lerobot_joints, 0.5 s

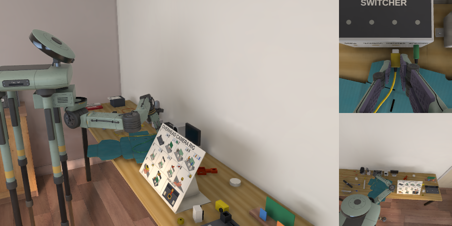R joints 41 92 -85 114 76 -83 -119, 741 149 52, 35 9 -93, 24 -97 0, 18. Torso joints 581. Base. Camera 363 -1717 796, 22 92 -31, 97 -24 0
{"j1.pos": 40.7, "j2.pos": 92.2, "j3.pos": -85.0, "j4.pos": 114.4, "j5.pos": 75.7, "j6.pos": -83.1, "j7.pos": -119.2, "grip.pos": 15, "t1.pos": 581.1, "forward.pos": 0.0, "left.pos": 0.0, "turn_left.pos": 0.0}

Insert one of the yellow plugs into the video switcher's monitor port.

{"j1.pos": 39.2, "j2.pos": 91.9, "j3.pos": -85.2, "j4.pos": 111.3, "j5.pos": 75.5, "j6.pos": -82.6, "j7.pos": -120.8, "grip.pos": 0, "t1.pos": 581.1, "forward.pos": 0.2, "left.pos": 0.0, "turn_left.pos": 0.0}
